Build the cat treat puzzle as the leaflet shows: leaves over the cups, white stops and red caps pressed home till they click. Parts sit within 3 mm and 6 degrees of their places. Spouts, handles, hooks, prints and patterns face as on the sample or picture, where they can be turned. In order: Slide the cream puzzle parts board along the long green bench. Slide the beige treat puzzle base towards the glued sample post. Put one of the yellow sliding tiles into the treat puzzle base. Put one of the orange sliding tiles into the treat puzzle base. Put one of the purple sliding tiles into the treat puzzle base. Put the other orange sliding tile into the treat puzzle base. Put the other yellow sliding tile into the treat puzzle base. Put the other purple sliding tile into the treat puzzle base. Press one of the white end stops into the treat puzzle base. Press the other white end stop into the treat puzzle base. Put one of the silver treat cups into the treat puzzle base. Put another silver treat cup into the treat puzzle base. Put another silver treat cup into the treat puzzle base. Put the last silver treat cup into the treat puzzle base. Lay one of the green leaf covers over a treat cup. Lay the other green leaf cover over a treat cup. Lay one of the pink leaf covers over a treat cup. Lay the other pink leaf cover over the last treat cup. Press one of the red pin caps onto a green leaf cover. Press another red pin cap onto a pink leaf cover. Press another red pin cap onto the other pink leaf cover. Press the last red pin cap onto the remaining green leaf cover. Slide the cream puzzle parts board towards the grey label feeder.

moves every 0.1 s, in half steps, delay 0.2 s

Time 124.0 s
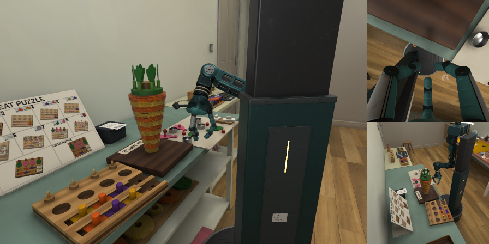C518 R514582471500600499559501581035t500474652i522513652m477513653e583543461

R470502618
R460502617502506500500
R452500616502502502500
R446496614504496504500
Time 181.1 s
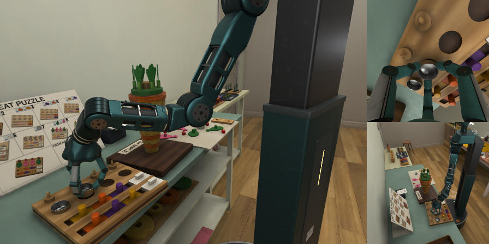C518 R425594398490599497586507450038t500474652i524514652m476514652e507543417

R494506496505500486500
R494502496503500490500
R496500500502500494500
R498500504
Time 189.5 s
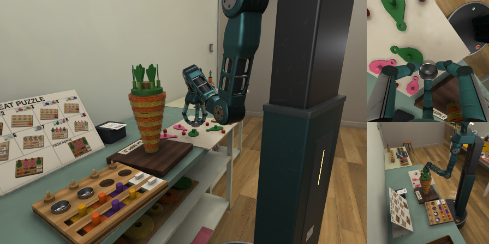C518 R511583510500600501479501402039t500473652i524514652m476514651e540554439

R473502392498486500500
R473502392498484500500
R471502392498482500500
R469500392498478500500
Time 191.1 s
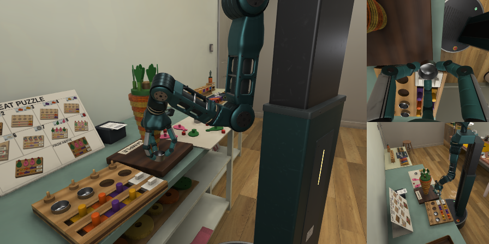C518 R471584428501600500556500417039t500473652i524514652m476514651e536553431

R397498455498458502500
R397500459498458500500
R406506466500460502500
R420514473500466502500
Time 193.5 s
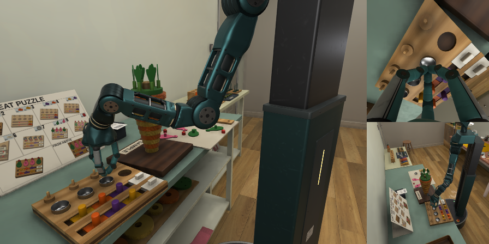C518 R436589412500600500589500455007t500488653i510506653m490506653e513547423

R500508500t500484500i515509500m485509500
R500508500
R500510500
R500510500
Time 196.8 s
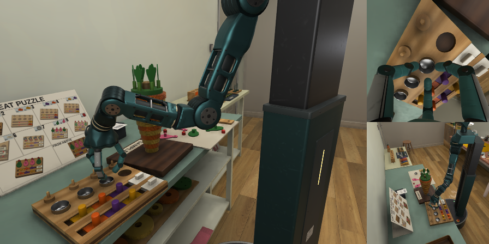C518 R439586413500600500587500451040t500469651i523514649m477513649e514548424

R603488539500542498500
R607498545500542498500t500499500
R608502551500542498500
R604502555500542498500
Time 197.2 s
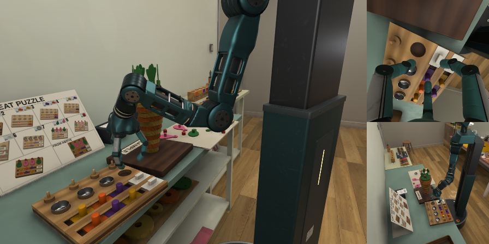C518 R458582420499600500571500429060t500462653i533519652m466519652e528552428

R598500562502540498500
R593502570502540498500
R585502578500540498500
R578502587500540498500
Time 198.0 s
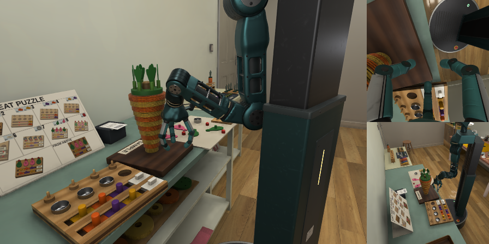C518 R493582452499600499521499402061t500461653i533519652m466520652e557553433

R533502610502530498500
R530502614502526500500
R526500617502520500500
R524500617504514500500
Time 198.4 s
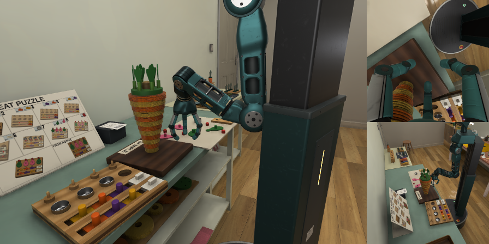C518 R501583474500600499499499400061t500461653i533519652m466520652e553553429

R520500617504508500500
R518500617502504500500
R516500619
R514500619
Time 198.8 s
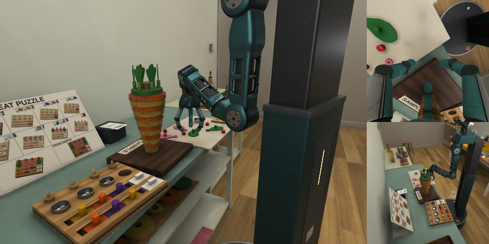C518 R506583498499600499491499400061t500461653i533519652m466520652e543554435

R514500617
R514498617504496500500
R516498617
R516498617502496500500
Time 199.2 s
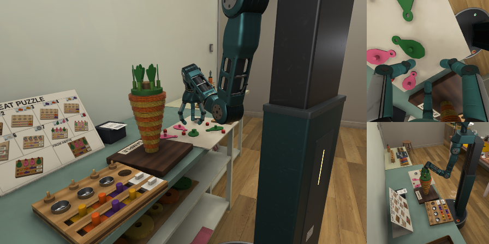C518 R509583522500600499492499400061t500461653i533519652m466520652e535552451

R516500615502496500500
R516500617502496500500
R516500617502496500500
R516500615
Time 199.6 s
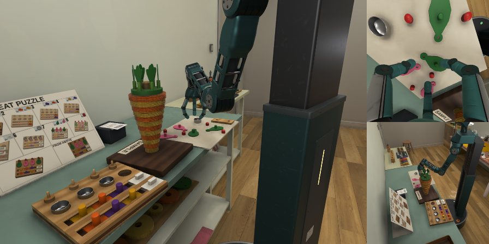C518 R513583545500600499494499400061t500461653i533519652m466520652e532545469

R518502615
R518510611
R514532591
R508554564502500500500
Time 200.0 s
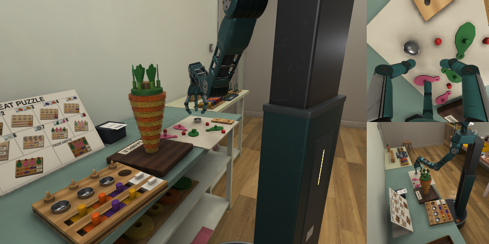C518 R517584569500600499495499400061t500461653i533519652m466520652e531533488

R502554532
R499540512
R498522502
hold
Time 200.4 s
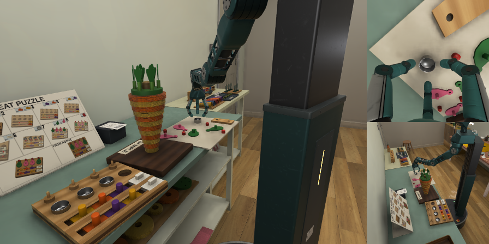C518 R518593578500600499495499400061t500461653i533519652m466520652e531525497

hold
hold
hold
R498500500
hold
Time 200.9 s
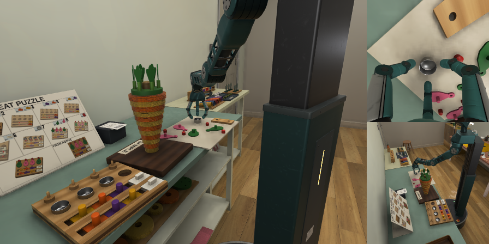C518 R518594578500600500495500400061t500461653i533519652m466520652e531525497

R498500500
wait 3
R500508500t500505500i496498500m504498500
R500516498
R500520498t500505500i496498500m504498500
R500520500t500505500i496498500m504498500
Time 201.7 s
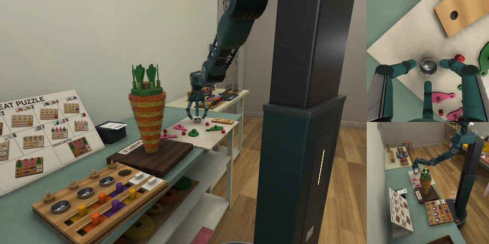C518 R518596578500600500495500400055t500465653i531518652m469518652e531524497

R500514500t500505500i496498500m504498500
Rt500505500i496498500m504498500
Rt500505500i496498500m504498500
R500500500t500505500i496498500m504498500
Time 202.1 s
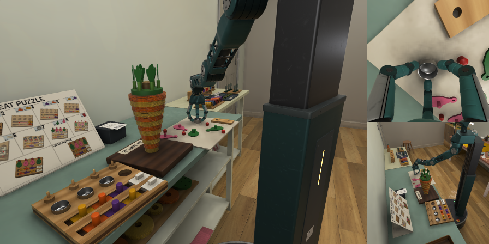C518 R518599578500600500495500400044t500471653i527515652m473516652e530523498

Rt500503500i496498500m504498500
R500498500t500503499i496498499m503498499
R500488500t500508496i490494495m510495496
R500472498t500513494i484491492m515491493
R499444488t500514494i483490492m516491492
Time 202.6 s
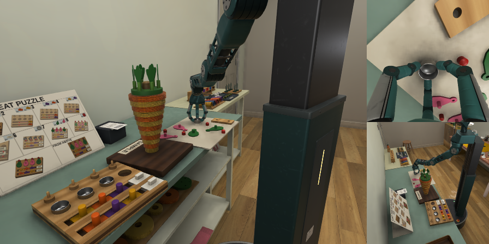C518 R518599578500600500495500400040t500473653i525514653m475514653e530523498

R496428470t500513495i484491493m516491493
R490436439500498500500
R488460409
R485484391
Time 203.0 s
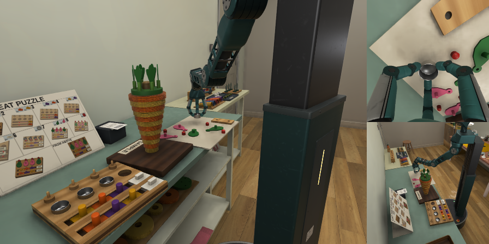C518 R517587574500600501495500400037t500474652i524514652m476514652e531532489

R484494385
R484500385
R484502385
R484502383498504500500
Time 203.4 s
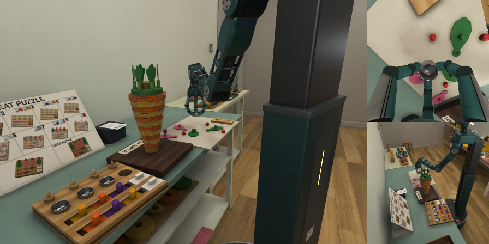C518 R514583552500600501496501400037t500474652i524514652m476514652e532545470

R484502385
R484502383498506500500
R484502385498506500500
R484502385498506500500
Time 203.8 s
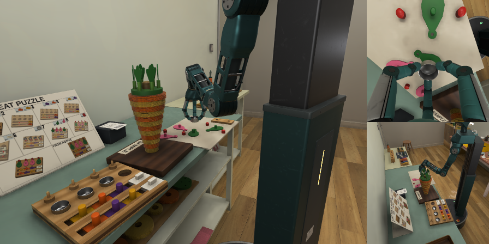C518 R511583528500600501494501400037t500474652i524514652m476514652e536552452

R482502385
R480502385
R480502387
R478502387498496498500
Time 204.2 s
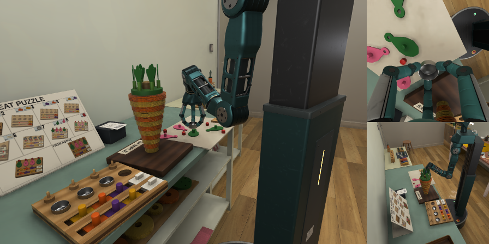C518 R507583504500600501491501400037t500474652i524514652m476514652e543554436

R474502387498492498500
R472502388498488500500
R470502388498482500500
R467502390498474500500
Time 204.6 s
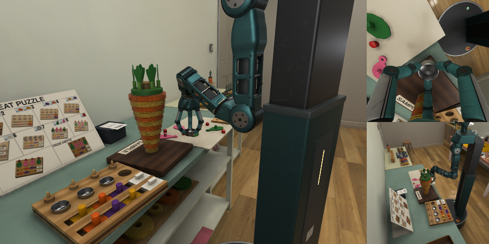C518 R503583480500600501494501400037t500474652i524514652m476514652e553553428

R461500390498470500500
R455502393498464500500
R449502393498460500500
R443502396496456500500
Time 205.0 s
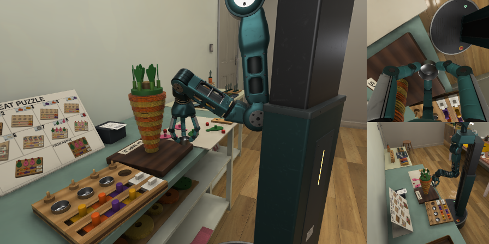C518 R496583458500600501513501401037t500474652i524514652m476514652e558553433

R437500400496454500500
R428500407498452500500
R418500413498452500500
R409502428498448500500
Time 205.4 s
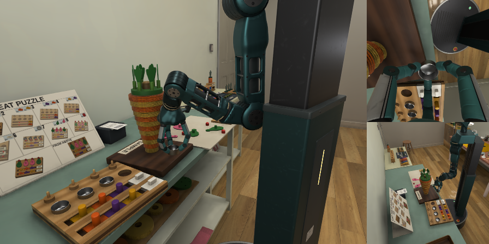C518 R484583437500600501543501410037t500475652i524514652m476514652e548554435

R400500443498442500500
R394500469498438502500
R391500495498434502500
R407506518498440502500
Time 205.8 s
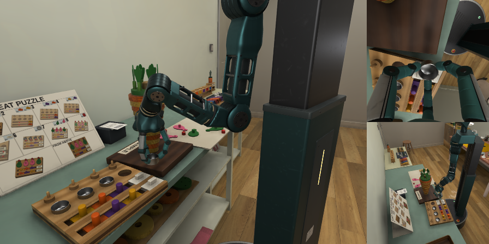C518 R465584423501600500574500432037t500474652i524514652m476514652e533553430

R426514527498450502500
R455522523500470502500
R477524514500484502500
R492516505
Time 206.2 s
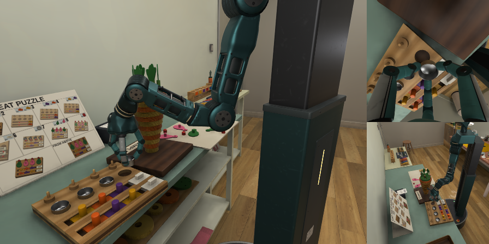C518 R448585426501600500594499466037t500474652i524514652m476514652e525552430

hold
hold
hold
R500514502499500508500
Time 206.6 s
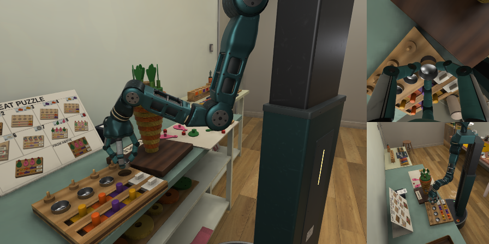C518 R446588427500600500595500469037t500474652i524514652m476514652e525552431

R500524502499502514500
R504528502499502516500
R504520502499500514500
R506514500
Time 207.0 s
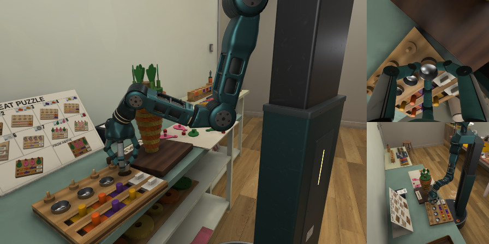C518 R446591427494600499595506469037t500474652i524514652m476514652e530553431

R504510500500500500500
R502510500501500492500
R496510500501500484500
R494506498501500484500
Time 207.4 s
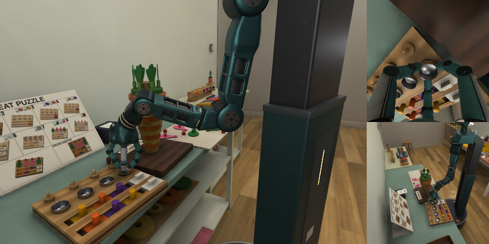C518 R447594427490600499595509469037t500474652i524514652m476514652e532553432

R494502498501500490500
R496500500
R498502504500500498500
R500502502
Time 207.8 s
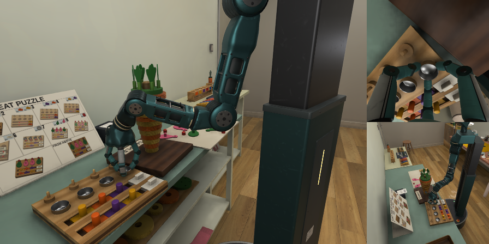C518 R446596427499600500595501469037t500474652i524514652m476514652e527552431

R502502500
hold
hold
hold
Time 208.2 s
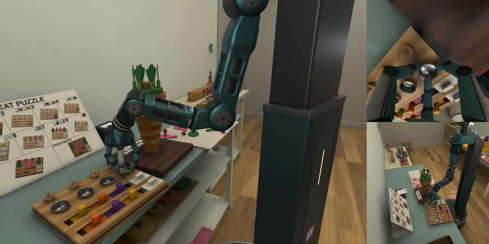C518 R446596427500600500595500469037t500475652i524514652m476514652e527552431

hold
hold
hold
R502500500
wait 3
Rt500506498i492495497m508495497
R500502500t500501500i499500500m501500500
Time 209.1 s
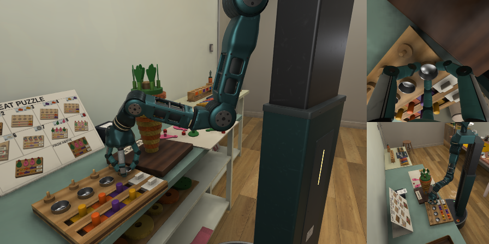C518 R446596427500600500595500469037t500474652i524514652m476514652e527552431

Rt500499500i501500500m499500500
Rt500498500i501501500m499501500
R500500500t500498500i502501500m499501500
R500498500t500497500i502501500m498501500
R500490500t500492500i506503500m494503500
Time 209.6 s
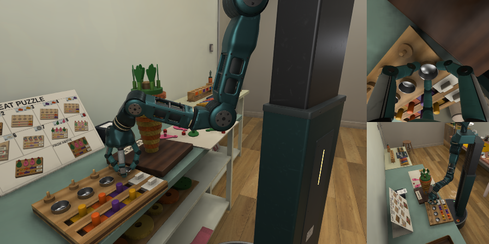C518 R446596427500600500595500469042t500472652i526515652m474515652e527552431

R500482500i504503500m495503500
R498470500t500496500m497501500
R500464500
R500466500
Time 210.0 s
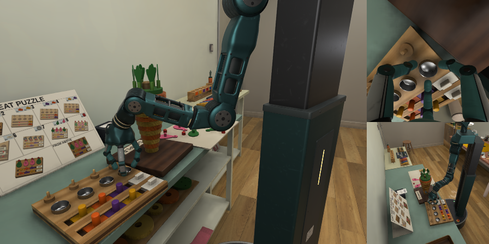C518 R447593427500600500595500469054t500465652i530518652m469518652e527552431

R500478500
R500488500
hold
R500500500
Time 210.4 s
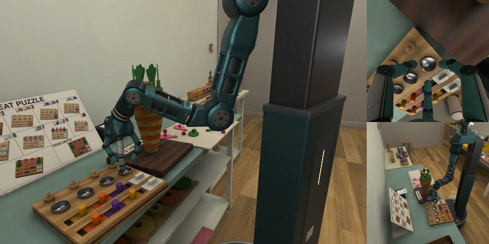C518 R446588427500600500595500469054t500465652i531518652m469518652e525552431

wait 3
R504488500500502500500t500505500i496498500m504497500
R512478495500506500500t500511500i491495500m509495500
R529474484500520500500t500502499i497498499m503498499
R555480476500534500500t500507498i491495497m509495497
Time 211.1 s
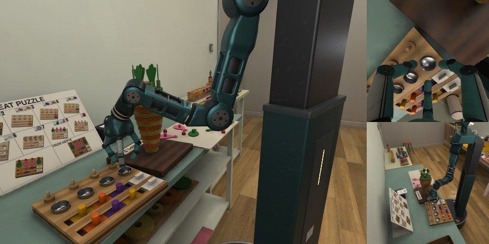C518 R447586427500600500595500468049t500468652i529517652m471517652e525552431

R581488477500548500500t500503500i498499500m503499500
R597494487500558498500t500503501i498499501
R603498513500562498500t500499501i502501502m498501502
R601500539500560498500t500504498i495497498m505497498
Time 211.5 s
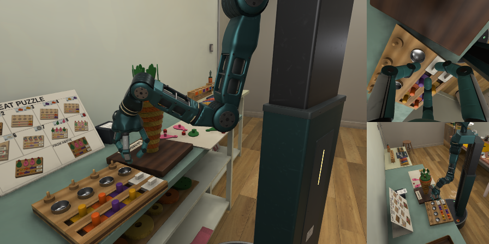C518 R460582423499600500583501444034t500475652i522513651m478513651e534553430

R592502562500556498500t500501500i499499500m501499500
R583502575500552498500t500503500i496498499m504498499
R574502585500550498500t500506498i492495497m508495497
R566500592502548498500t500499501i501500501m499501501
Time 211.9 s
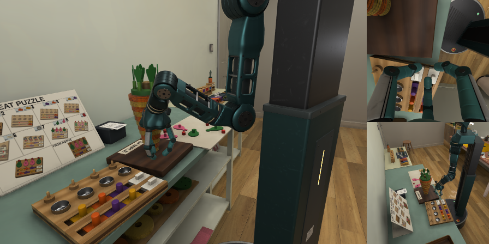C518 R480582432499600499553500415031t500476651i521512651m480512651e548554435

R559500598502546498500
R551500601502542498500
R545502605502538498500
R539500608502532500500
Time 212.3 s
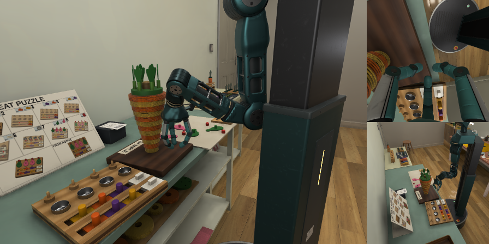C518 R493582451499600499521499402030t500476652i520511652m480512652e557553433

R533500608502526500500
R529500610502520500500
R524502613502514498500
R522500615502508498500
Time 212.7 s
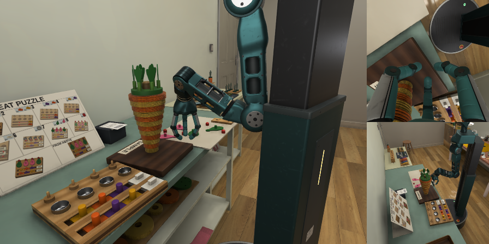C518 R501582473499600499499499400032t500476653i521512652m479512652e553553428

R518500617
R516500617
R514500615
R514500615502498500500
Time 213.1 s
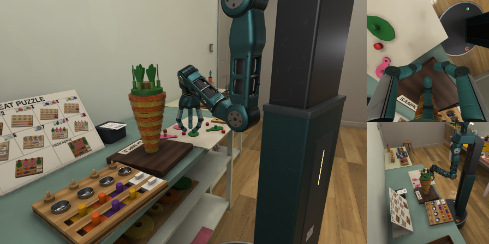C518 R506583496500600499493499400032t500476653i521512652m479512652e542554436

R512502615
R512510611502498500500
R510534590
R506554562
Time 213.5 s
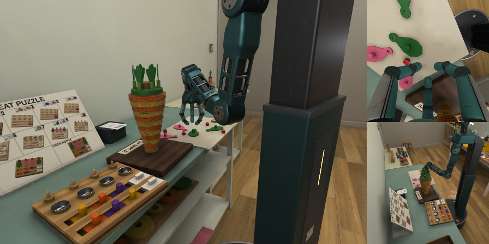C518 R508583519500600499494499400032t500476653i521512652m479512652e535552451

R502552532
R499538512
R500520502
R500506500502498500500
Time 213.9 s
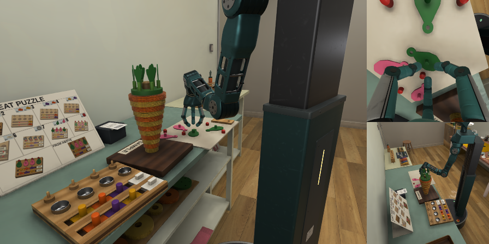C518 R510592530500600499494499400032t500476653i521512652m479512652e535551455

hold
hold
R500512500t500503500i498499500m502499500
R500522500t500506500i496498500m504498500
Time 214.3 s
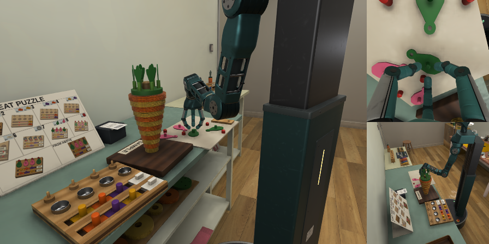C518 R510594531500600500495500400032t500476653i521512652m479512652e535551454

R500528500
R500524500t500506500i496498500m504498500
R500516500t500505500i496498500m504498500
R500508500t500505500i496498500m504498500
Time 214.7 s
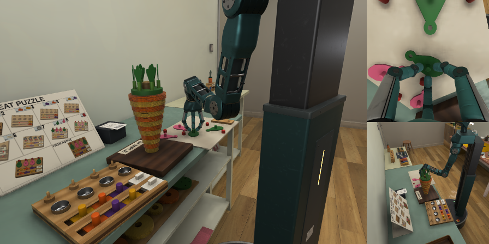C518 R510598531500600500495500400023t500481653i518510652m482510652e535551453

Rt500506500i496498500m504498500
Rt500506500i496498500m504498500
R500500500t500506500i496497500m504497500
R500498500t500500499i500500499m505497500
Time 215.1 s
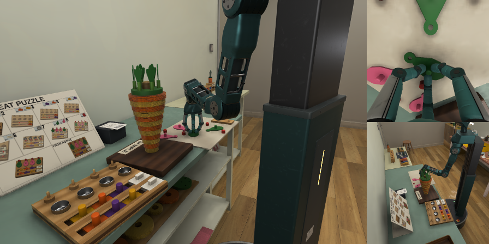C518 R510600531500600500495500400013t500488653i514508653m486508653e535551453

R500488500t500504498i495497498m504498498
R500472500t500508496i490494495m508495495
R498446494t500510495i489493494m508495494
R495426480t500508496
